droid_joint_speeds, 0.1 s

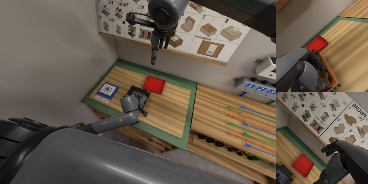R joints 95 44 -62 101 -111 94 -105, 502 49 454, 0 0 -100, 100 0 0, 96, tips 17 -13 122, 29 106 123, 6 107 125, -18 107 121. L joints -1 36 -51 126 -5 -69 49, 413 78 105, -1 -2 -100, -97 23 0, 19, tips 17 -28 123, 25 -63 124, 6 -63 124, -13 -41 58. Torso joints 771. Base. Head 16 56. Camera 118 20 714, 54 15 -83, 28 -96 0

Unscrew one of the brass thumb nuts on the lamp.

[0.00, 0.00, 0.00, 0.00, -0.01, 0.00, 0.00, 0.00, 0.000, 0.000, 0.000, 0.000, 0.000, 0.000, 0.000, 0.000, 0.000, 0.000, 0.000, 0.000, 0.02, -1.08, -0.04, -0.66, -1.06, -1.33, 1.47, 0.96, 0.000, 0.000, 0.000, 0.000, 0.000, 0.000, 0.000, 0.000, 0.000, 0.000, 0.000, 0.000, 0.003, 0.000, 0.000, 0.00, 0.00, 0.00]
